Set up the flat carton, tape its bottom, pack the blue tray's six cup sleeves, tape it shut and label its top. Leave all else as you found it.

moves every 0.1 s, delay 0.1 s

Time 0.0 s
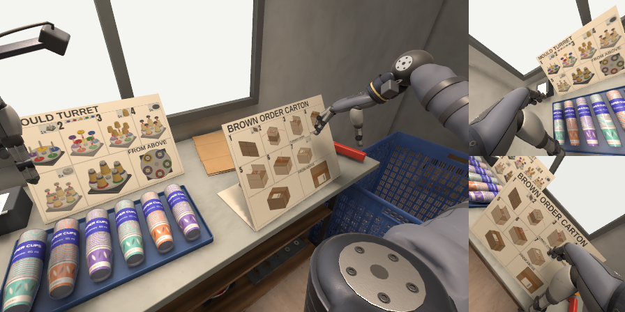C533 R573577389500600500422500563096t515488623i521606624m504606625r487607622l472604602e607556303 L415552321500600500578500438096t515512623i521394624m504394625r487393622l472396602e402527234 E449533

hold
R500498500 L500498500
R500492500e500493500 L500493500e500493500
R500485500e500485499 L500486499e500485500
R500480499e500481500 L500479499e500480500
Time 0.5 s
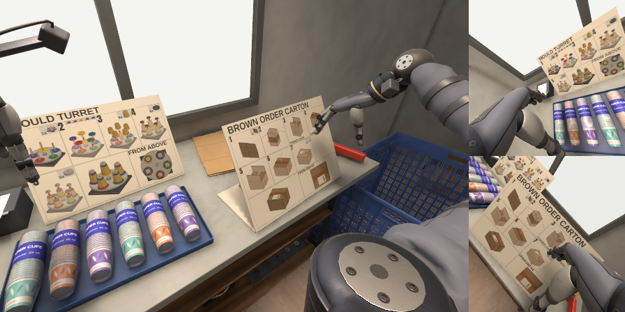C533 R573577389500600500422500563096t515488623i521606624m504606625r487607622l472604602e607557304 L415552321500600500578500438096t515512623i521394624m504394625r487393622l472396602e402528234 E449533

R500475499e500479501 L500475499e501478500
R500475500e500478501 L500475500e501478500
R500477500e500478500 L500478500e501479500
R499481500e500480500 L500481500e500481500
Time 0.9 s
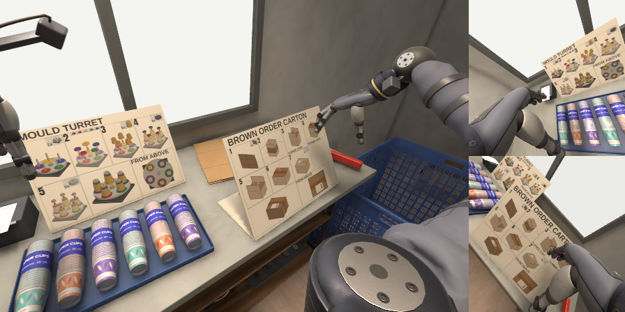C533 R573575389500600500422500563096t515488623i521606624m504606625r487607622l472604602e606556304 L415550321500600500578500438096t515512623i521394624m504394625r487393622l472396602e403527234 E449533

R500482499e500481500 L500482500e500481500
R500481499e500481500 L500481500e500481500
R500481500e500481500 L500481500e500481500
R500480500e500481500 L500481499e500481500
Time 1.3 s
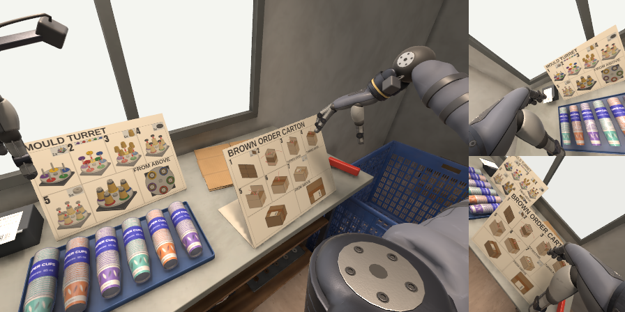C533 R573575389500600500422500563096t515488623i521606624m504606625r487607622l472604602e606556304 L415550321500600500578500438096t515512623i521394624m504394625r487393622l472396602e403527234 E449533

R500482500e500482500 L500482499e499482500
R500481500e500481500 L499481500e499481500
R499481500e500480499 L499481500e499480500
R500485499e501480498 L500485500e498481499
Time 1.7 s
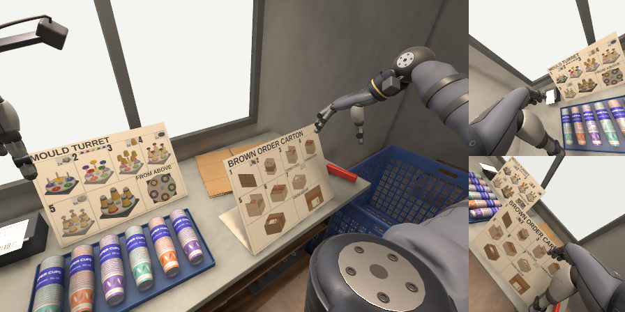C533 R573576389500600500422500563096t515488623i521606624m504606625r487607622l472604602e606557304 L415551321500600500578500438096t515512623i521394624m504394625r487393622l472396602e403527234 E449533

R500492499e501488498 L500492499e498489499
hold
L500500500
hold
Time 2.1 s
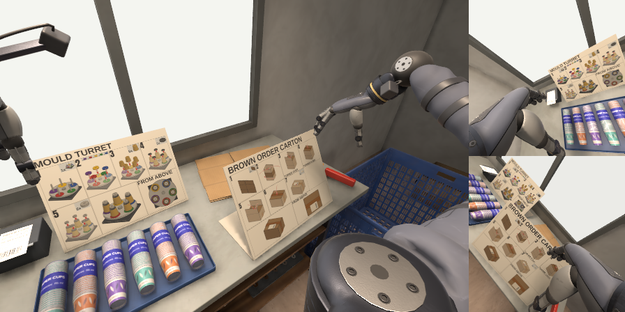C533 R573577389500600500422500563096t515488623i521606624m504606625r487607622l472604602e607556304 L415553321500600500578500438096t515512623i521394624m504394625r487393622l472396602e402527234 E449533

hold
hold
R488502507499502499500t500508501i500492501m500492500r500492500l500494503 L494500485500501500500t500492501i500508501m500508500r500508500l500506503
R474505515499504499500t500512501i500488501m500488500r500488500l500491505 L488502471500502500500t500489501i500512501m500512500r500512500l500509505
R464506519498505498500t500512501i500487501m500488500r500488500 L482504462500503500500t500488501i500513501m500512500r500512500
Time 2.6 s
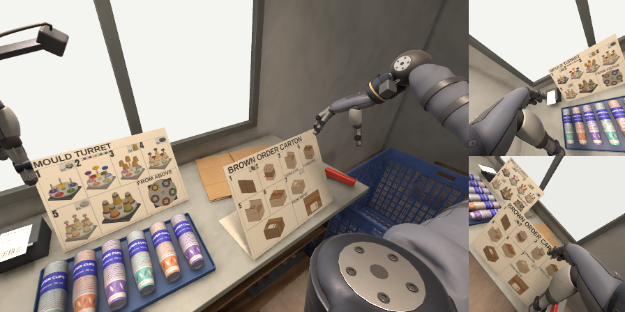C533 R571578390500600499423501564096t515490624i521603625m504604625r487605622l472603603e606555305 L414552318500600500578500437096t515510624i521397625m504396625r488395622l472397603e400527232 E449533

R460507520498506497500t500512500i500489500m500488500r500488500l501494503 L480504458500504499500t500488500i500511500m500512500r500512500l501506503
R460508522498506497500t500512500i500489500m500488500r500488500l501491503 L481503457500504499500t500488500i500511500m500512500r500512500l501509503e476506457
R461509522498506498500t500512500i500490500m500488500r500488500l500490502 L482503457500504500500t500488500i500510500m500512500r500512500l500510502
R462509522499506498500t500512500i500489500m500488500r500488500l500487501 L482503457499504500500t500488500i500511500m500512500r500512500l500512501
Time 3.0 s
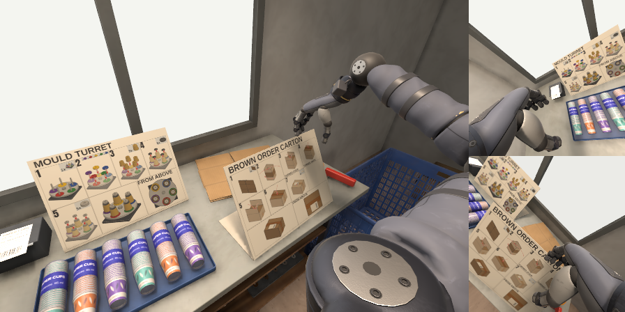C533 R555581399504600496429506570066t515506624i521586626m504588625r488588622l473592608e601553316 L406554301500600501574500433066t515494624i521414626m504413625r488412622l473408608e389530215 E449533

R461508522499506498500t500502500i500499500m500499500r500495500l499494499 L482504457499503500500t500489500i500512500m500512500r500512500l499507499
R461507522498506498500t501512498i500494499m500497499r500495500l500495498 L482504458500503500500t500491500i500511500m500511500r500510500l500505498
R465507520498506498500t500502500i500496500m500496500l500502499 L483503461500503500500t500493500i500506500m500505500r500505500l500508499
R474506515499504498500t500503500m500495500l500498500 L487502470499503500500t500497500i500503500m500503500r500503500l500504500
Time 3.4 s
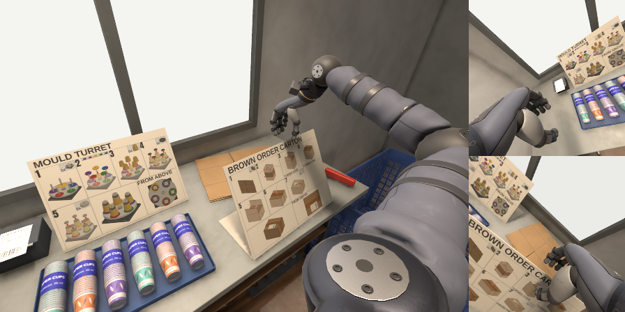C533 R538585409506599492436510576048t515516624i521579625m504580625r488577622l473579609e590555330 L398556282500600501571501429037t515480625i521428626m504428625r488427622l473422609e382536195 E449533

R483504510500503499500t500503500i500498500m500499500 L492501480t500501500l500505500e499502478
R492502505t501515497i500492498m500498499 L497500491t500496499i500503499m500502499l500502500e500500488
Rt500499500i500500499m500499500 L500499498t500498500i500500499m500501500
Ri500502500 Li500499500
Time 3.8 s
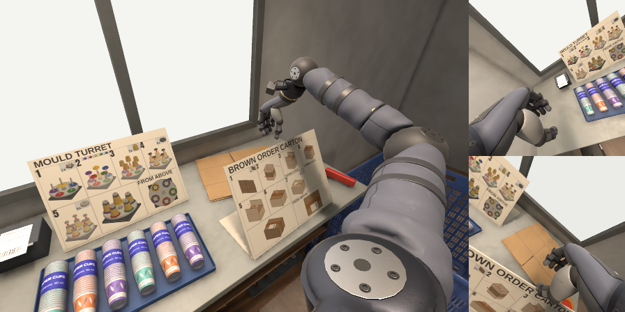C533 R529587414508599490440512579038t515522624i521574625m504576625r488575622l473577609e583559337 L394557272500600500569500427032t515478625i521431626m504431625r488430622l473427609e381538185 E449533

Ri500504501 L500500500m500499500
R501501498t500502501i500497501m500497501r500495500l500496500
R504509494m500495500
R508517490t500505500i500495500m500495500r500495500l500495500
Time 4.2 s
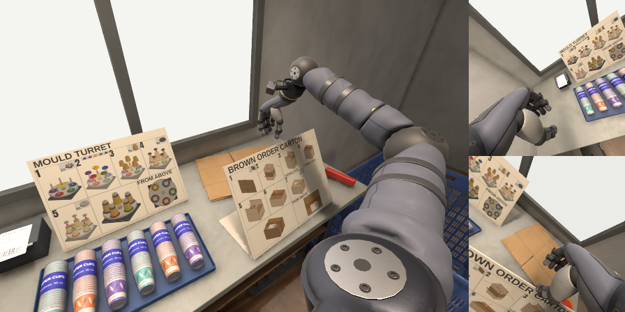C533 R529587414507599490440512579038t515520624i521573625m504574625r488574622l473576609e583558337 L394557272500600500569500427030t515476625i521430625m504431625r488430622l473428609e381538185 E449533

R509520488t499505500i500494500m500494500r500495500l500495500
R509520488t499505500i500495500m500495500r500495500l500495500
R508518490t500504500i500495500m500495500r500495500l500495500
R506515492t500505500i500494500m500494500r500495500l500495500
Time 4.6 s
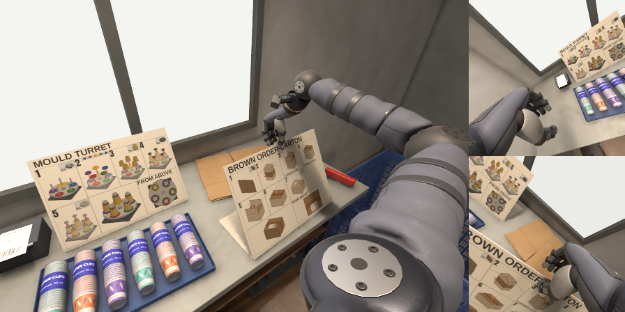C533 R533595409508599491440512579024t515527625i521566626m504567626r488567622l472569609e589555331 L394557272500600500569500427030t515476625i521430625m504430625r488430622l473428609e380538185 E449533

R503509495t500505500i500494500m500495500r500495500l500495500
Rt500505500i500494500m500494500r500494500l500495500
Rt500505500i500494500m500494500r500494500l500494500
Rt500505500i500494500m500494500r500494500l500494500
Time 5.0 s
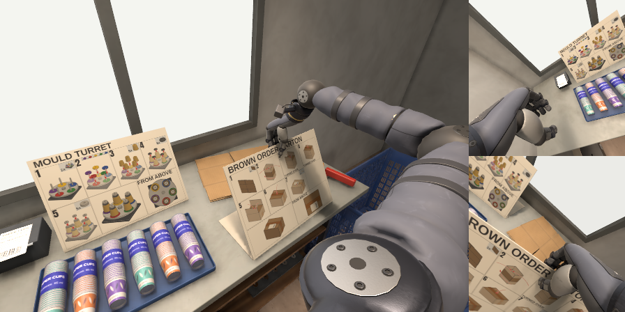C533 R535600407507599490440512579012t515533625i521559626m504560626r488561622l472563609e592554328 L394557272500600500569500427030t515476625i521430625m504430625r488430622l473428609e380538185 E449533

Rt500505500i500494500m500494500r500494500l500494500
Rt500501500m500497500r500494500l500494500
Rt501511496i500495497m500498498r500494500l501498499
Rt502522491i499490495m500497497l501497499
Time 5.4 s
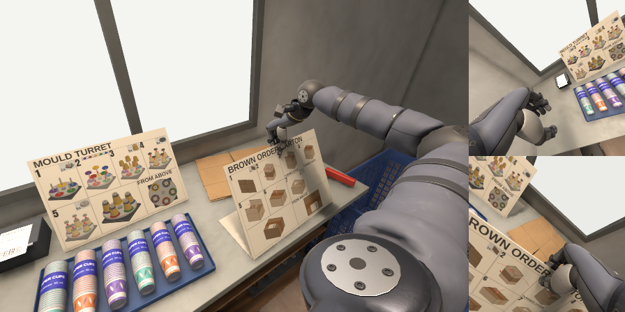C533 R535600407507599490440512579003t515535625i521553626m504553626r487553622l471557610e592554328 L394557272500600500569500427030t515476625i521430625m504430625r488430622l473428609e380538185 E449533

Rt504530486i499488493m500495496r501495498
Rt503527487r501494497l501498499
Ri499487494m501494497r501493497l501497499
R500499500t503526489
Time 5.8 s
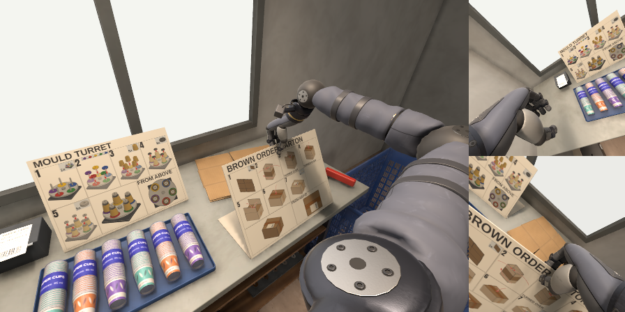C533 R535600407508599490439512578000t515539624i521552624m504552624r487552623l472556609e591554328 L394557272500600500569500427030t515476625i521430625m504430625r488430622l473428609e380538185 E449533

Rt503525489l501498500
hold
hold
R505499493
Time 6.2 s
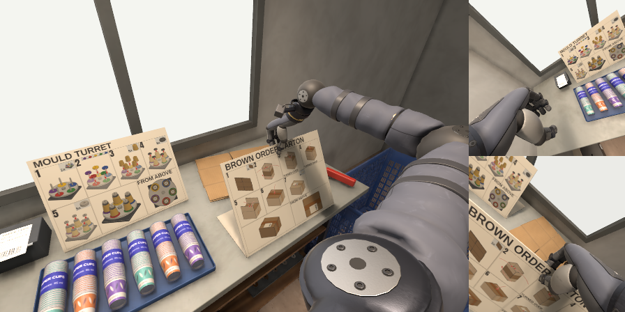C533 R535600407508599490439512579000t516539624i522552625m505552624r487551623l472555609e592554328 L394557272500600500569500427030t515476625i521430625m504430625r488430622l473428609e380538185 E449533

R510499486t502525489i498486494r502493497l501498499
R513498483
R513496482
R514493481e513496481
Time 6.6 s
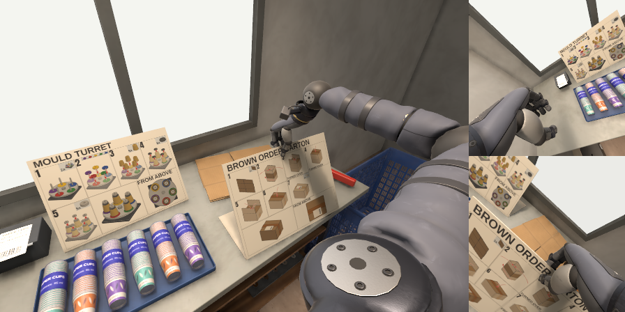C533 R538599402507599490440512579000t516539624i522553625m505552624r488550622l473554609e595551323 L394557272500600500569500427030t515476625i521430625m504430625r488430622l473428609e380538185 E449533

R515490481e513497480
R515487481
R515485480
R515483480
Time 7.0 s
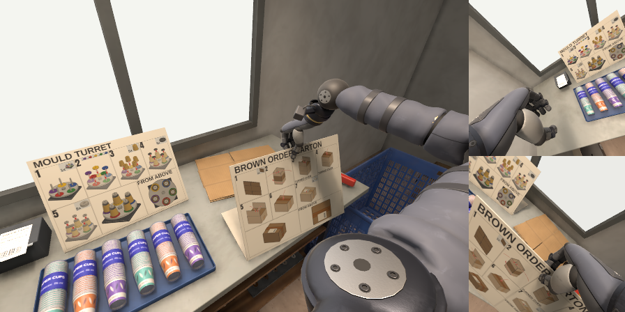C533 R545596394507599490440512579000t517540624i523553625m505551624r488549622l473553609e601549314 L394557272500600500569500427030t515476625i521430625m504430625r488430622l473428609e380538185 E449533

R514481481
R513477483
R511472485t500525489m500497499r500496498
R509468487
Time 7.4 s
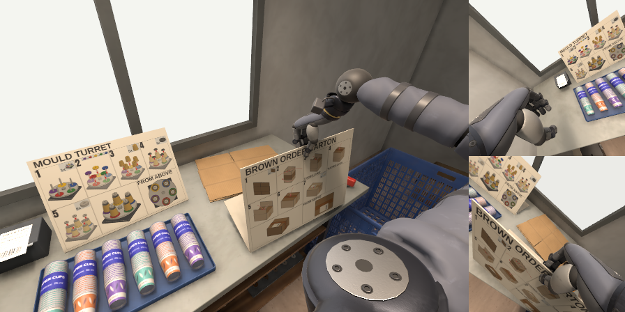C533 R551587386507599491440512579000t517539624i523552625m505550623r488547621l473553609e605547305 L394557272500600500569500427030t515476625i521430625m504430625r488430622l473428609e380538185 E449533

R505465488499501500500
R496467488499503500500
R486472486500504500500
R476481485500505500500
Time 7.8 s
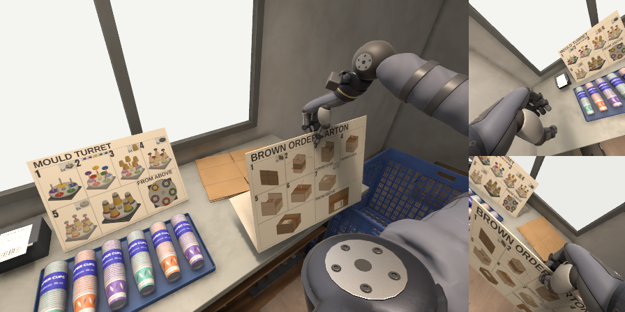C533 R553575381507599490441512580000t516539624i523552625m505551624r487548621l473553609e605545302 L394557272500600500569500427030t515476625i521430625m504430625r488430622l473428609e380538185 E449533

R470489484500506500500
R466494484500507500500
R466496484500507500500
R466496485500507500500
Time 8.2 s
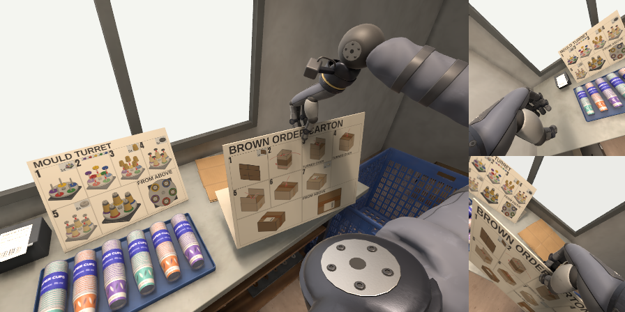C533 R540568373507599490449512585000t516539624i523552625m505551624r487548621l473553609e604541304 L394557272500600500569500427030t515476625i521430625m504430625r488430622l473428609e380538185 E449533

R466496485500507500500e491495516
R467496485500507501500e489497519
R468496486500507501500i497485493e488495519
R474497488499506500500e488495518
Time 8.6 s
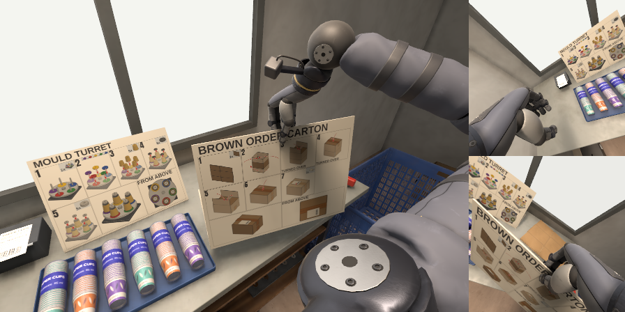C533 R525566367505599489458512590000t516539624i523553625m505551624r487548621l473553609e600538310 L394557272500600500569500427030t515476625i521430625m504430625r488430622l473428609e380538185 E449533

R482497491499504500500
R491498495
hold
hold
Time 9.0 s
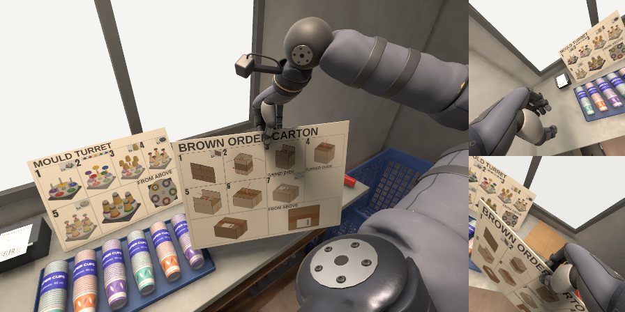C533 R517565363505599488464513592000t516540624i520553625m505551624r488547621l473553609e596536316 L394557272500600500569500427030t515476625i521430625m504430625r488430622l473428609e381538185 E449533

hold
hold
B500500504
B500500510
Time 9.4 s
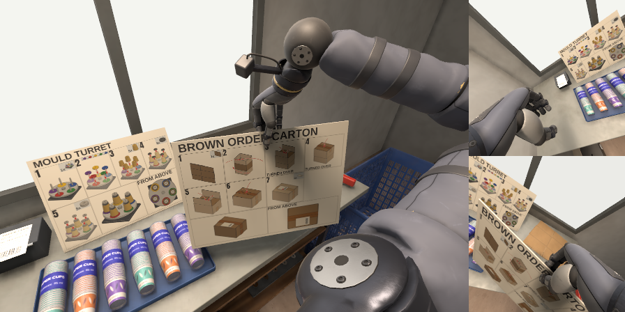C533 R517565363504599488464513592000t516540624i520553625m505551624r488547621l473553609e596536316 L394557272500600500569500427030t515476625i521430625m504430625r488430622l473428609e380538185 E449533

Rt499524488 B500500518
R499498499 B500500526
R498498499 L499500498 B500500533
R498499499 B500500539
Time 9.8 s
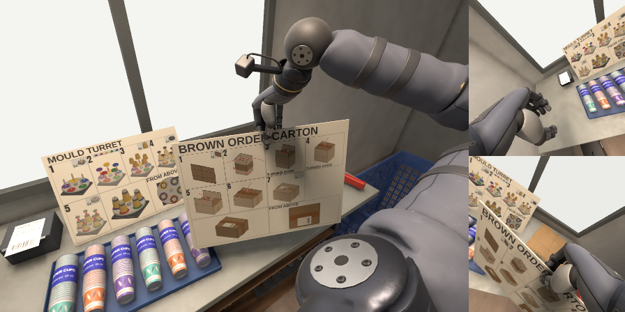C533 R517565363504599488464512592000t515539624i520553625m505551624r488547621l473553609e596536316 L394557272500600500569500427030t515476625i521430625m504430625r488430622l473428609e380538185 E449533

B500500545
B500500552
B500500558
R499499499 B500500563
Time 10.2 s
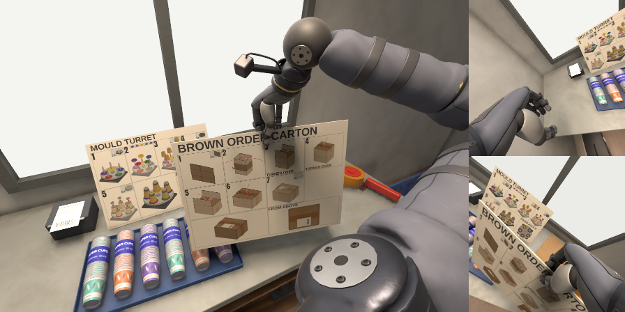C533 R517565363504599488464513592000t515539624i520553625m505551624r488547621l473553609e596536316 L394557272500600500569500427030t515476625i521430625m504430625r488430622l473428609e380538185 E449533

B500500567
L499500499 B500500571
B500500574
B500500577
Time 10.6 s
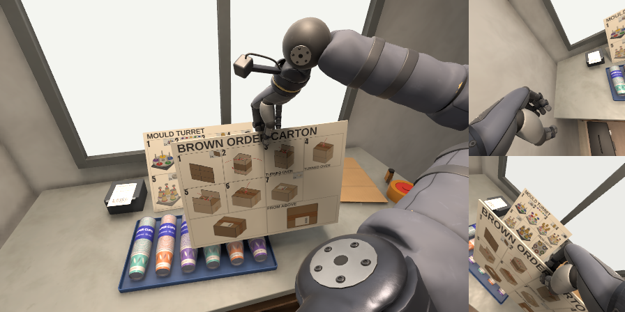C533 R516565363504599488464513592000t515539624i520553625m505551624r488547621l473553609e596536316 L394557272500600500569500427030t515476625i521430625m504430625r488430622l473428609e380538185 E449533

B500500580
L500500498 B500500582
R499498500 B500500582
B500500582
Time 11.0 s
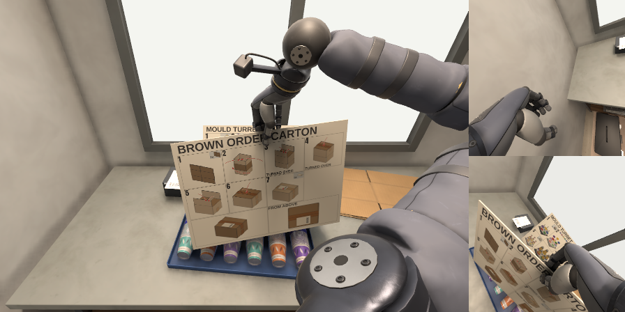C533 R516565363504599488464513592000t515539624i520553625m505551624r488547621l473553609e596536316 L394557272500600500569500427030t515476625i521430625m504430625r488430622l473428609e380538184 E449533

R500499499 B500500582
B500500582
B500500581
B500500577
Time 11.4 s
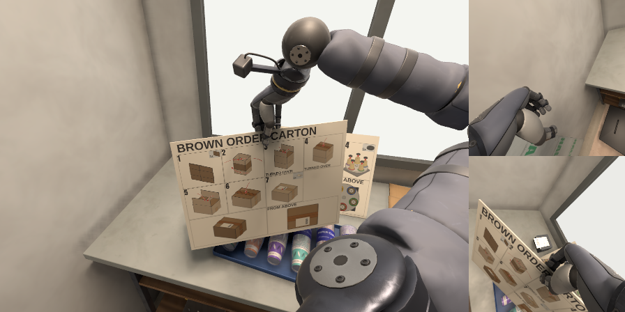C533 R516566362504599488464513592000t515539624i520553625m505551624r488547621l473553609e594536316 L393557271499600500569500427030t515476625i521430625m504430625r488430622l473428609e379538183 E449533

B500500574
B500500570
L501499500 B500500566
R505500503 L505498504 B500500561
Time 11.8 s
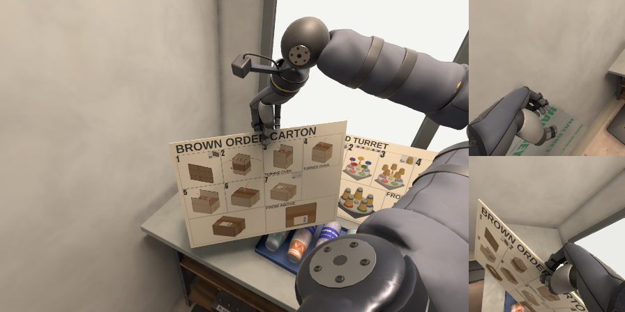C533 R516565363505599488464513592000t515539624i520553625m505551624r488547621l473553609e596536318 L394557271500600500569500427030t515476625i521430625m504430625r488430622l473428609e381538184 E449533

Rt499523489m500496498 B500500555
B500500549
B500500544
R499498498 B500500538
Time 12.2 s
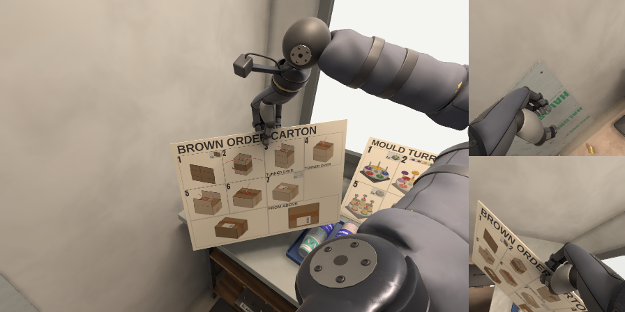C533 R516565363504599488464513592000t515539624i520553625m505551624r488547621l473553609e595536316 L394556272500600500569500427030t515476625i521430625m504430625r488430622l473428609e380538184 E449533

L501500500 B500500531
B500500523
B500500515
R502499500 L500500501 B500500508
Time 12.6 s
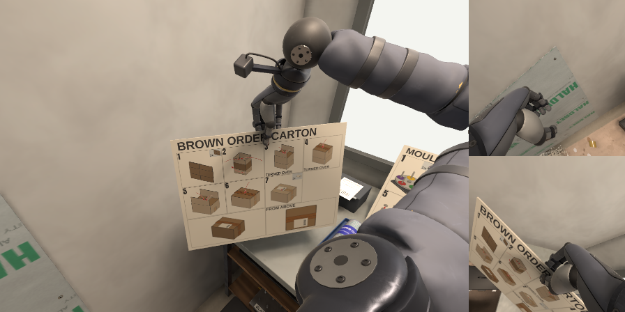C533 R516565363504599488464512592000t515539624i520553625m505551624r487547621l473553609e596536317 L394557272500600500569500427030t515476625i521430625m504430625r488430622l473428609e380538185 E449533

R501499499
hold
hold
hold
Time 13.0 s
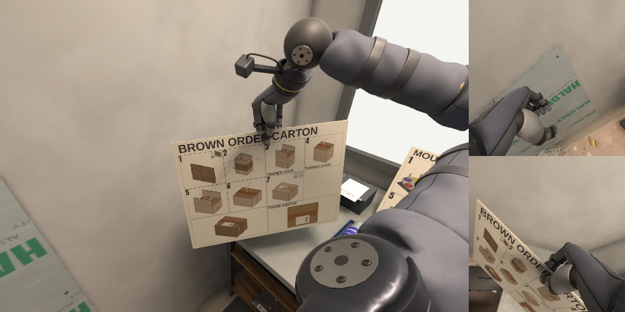C533 R517565363504599488464512592000t515539624i520553625m505551624r487547621l473553609e596536316 L394557272500600500569500427030t515476625i521430625m504430625r488430622l473428609e381538185 E449533

hold
hold
R504501511500496500500
R508503523500492500500
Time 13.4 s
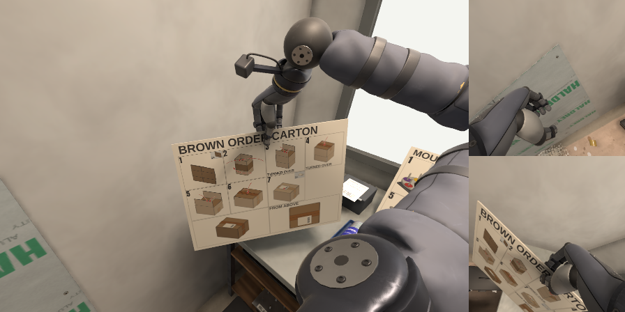C533 R517565363504599488464513592000t515539624i520553625m505551624r487547621l473553609e596536316 L394557272500600500569500427030t515476625i521430625m504430625r488430622l473428609e380538185 E449533

R511505530500490500500
R512506532500489500500
R512506532501489500500
R512505532501489500500
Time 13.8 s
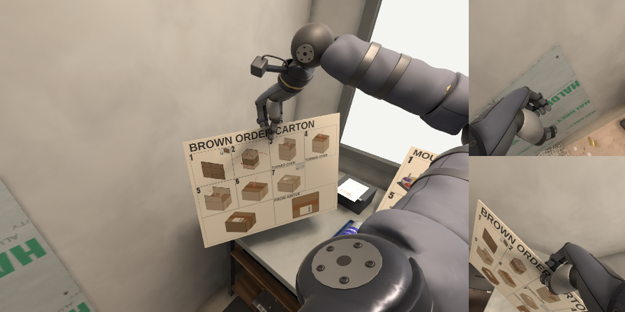C533 R521568375506599488451513586000t515539624i520553625m505551624r487547621l473553609e596540318 L394557272500600500569500427030t515476625i521430625m504430625r488430622l473428609e380538185 E449533

R512505532501489500500
R512505533501489500500
R512505533500489499500
R512506532500489499500
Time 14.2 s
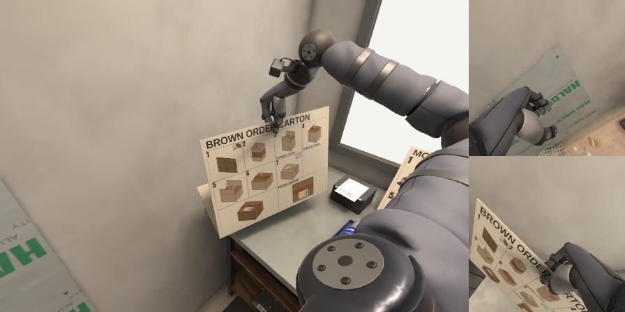C533 R527570390507599490437512577000t515539624i520553625m505551624r487547621l473553609e593545324 L394557272500600500569500427030t515476625i521430625m504430625r488430622l473428609e380538185 E449533

R511507532501489500500
R511509530501490500500
R508515523501492500500
R505522515501494500500
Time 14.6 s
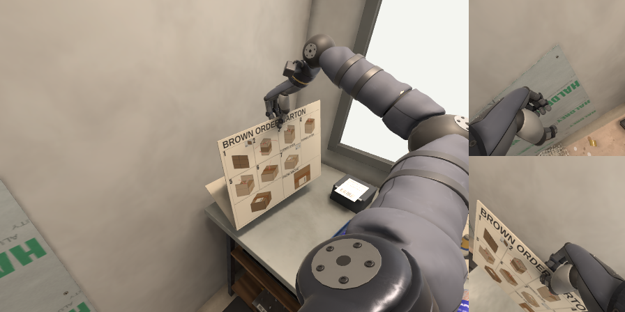C533 R532574404509599492425512565000t515539624i520553625m505551624r487547621l473553609e587551332 L394557272500600500569500427030t515476625i521430625m504430625r488430622l473428609e380538185 E449533

R503526507
R502526501
R500523499
R498520500
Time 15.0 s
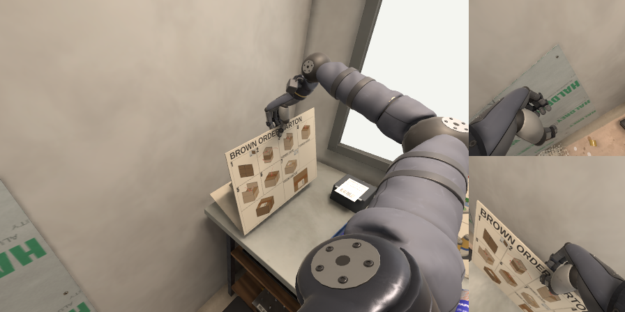C533 R534584409509599493422512561000t515539624i520553625m505551624r487547621l473553609e587551332 L394557272500600500569500427030t515476625i521430625m504430625r488430622l473428609e380538185 E449533

R496515503
R494511506
R490508509
R487507512t499523490r501495497
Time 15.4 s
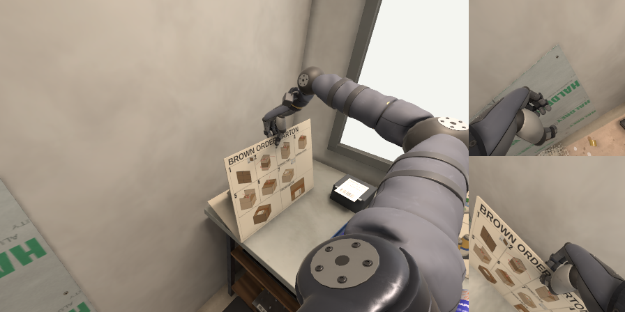C533 R532593410509599493422512561000t515539623i520553625m505551624r487548622l473553609e587552333 L394557272500600500569500427030t515476625i521430625m504430625r488430622l473428609e380538185 E449533

R486508514
R487508514500500499500
R488508513
R489507511
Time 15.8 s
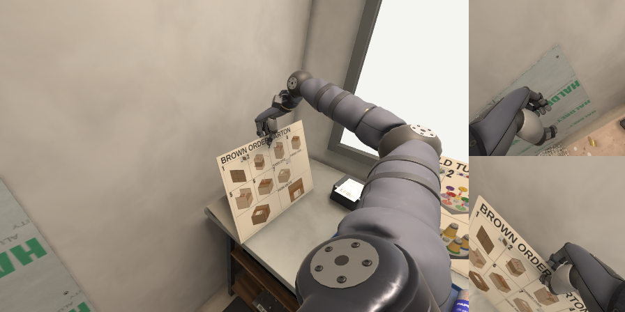C533 R526596416509599492422512561000t514539624i520553625m505551624r487548622l473553609e580559339 L394557272500600500569500427030t515476625i521430625m504430625r488430622l473428609e380538185 E449533

R491507510
R492506508
R495503505
hold
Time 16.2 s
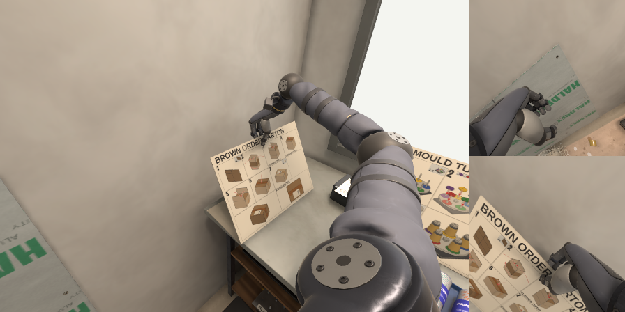C533 R522600421510599492422513561000t514539624i520553625m505551624r487549622l473553609e574564344 L394557272500600500569500427030t515476625i521430625m504430625r488430622l473428609e380538185 E449533

hold
hold
R501501499t500512496i500492497m500498499r501497498
R500501500t500499500i500499500m500499500r500499500
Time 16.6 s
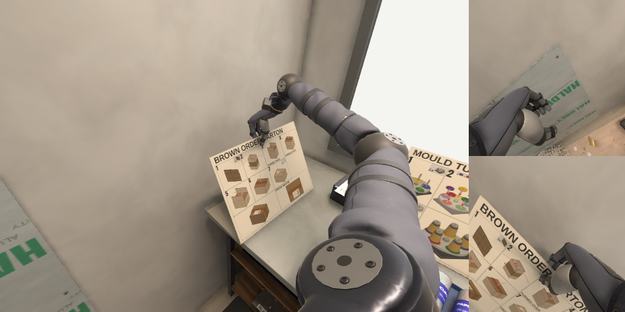C533 R522600421510599492422513561000t514539624i520553625m505551624r487549622l473553609e573565344 L394557272500600500569500427030t515476625i521430625m504430625r488430622l473428609e380538185 E449533

R500501500t500498500i500501500m500501500r500501500l500502500
Rt500498500i500502500m500503500r500503500l500503500
Rt500497500i500504500m500504500r500503499l500505500
Rt500493500i500509500m500510500r500513501l499510500
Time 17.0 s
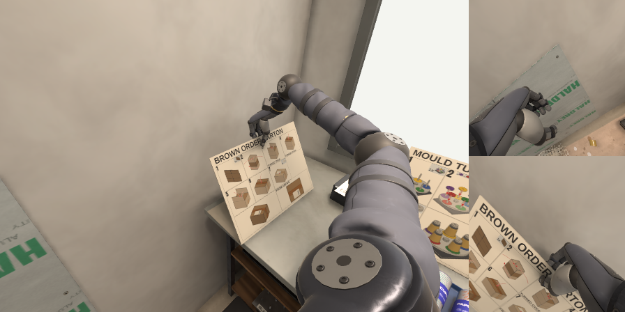C533 R522600421510599492422512561003t515536624i520555625m505553624r487550622l473555608e574565344 L394557272500600500569500427030t515476625i521430625m504430625r488430622l473428609e380538185 E449533

Rt500484500i500514500m500515500r500516500l499514501
Rt500488500i501513500r501513500l500511501
Rt500493500i501508500m500509501r501508499l500509500
Rr501506500
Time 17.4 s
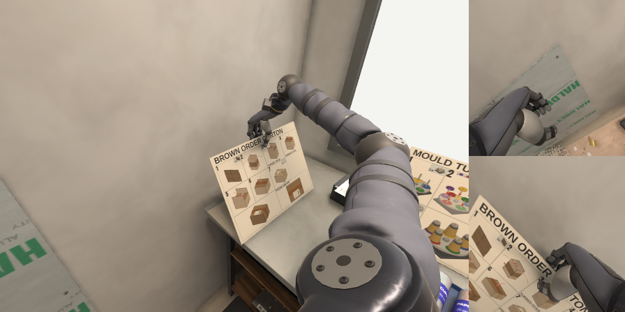C533 R522600421510599493422512561029t515524624i520568625m504567624r487566622l472569609e574565344 L394557272500600500569500427030t515476625i521430625m504430625r488430622l473428609e380538185 E449533

hold
hold
R499494501
R498485502
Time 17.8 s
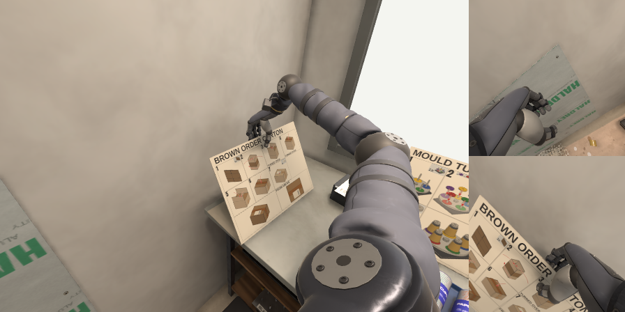C533 R522600421510599493422512561034t515522624i521571625m504571625r488571622l472573609e574565344 L394557272500600500569500427030t515476625i521430625m504430625r488430622l473428609e380538185 E449533

R497478503
R497476503
R499475500
R503474496
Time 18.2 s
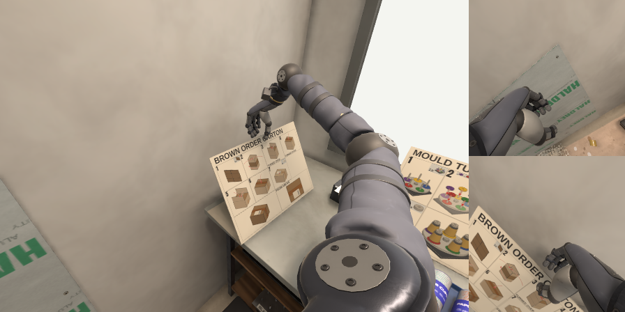C533 R521592422510599493422512561034t515522624i521571625m504571625r488571622l472573609e569566346 L394557272500600500569500427030t515476625i521430625m504430625r488430622l473428609e380538185 E449533

R507473488
R508473480
R500478473501501502500
R483487467502501503500
